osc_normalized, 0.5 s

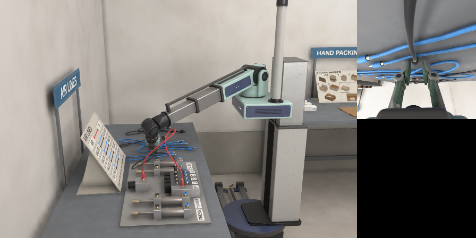R 661 295 845, -8 -60 -79, 99 -13 0, 23. Base. Camera 629 2213 1591, -5 -96 -28, -100 6 -1

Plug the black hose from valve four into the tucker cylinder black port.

[0.000, 0.004, -0.004, 0.000, 0.000, 0.000, 1.00, 0.000, 0.000, 0.000]
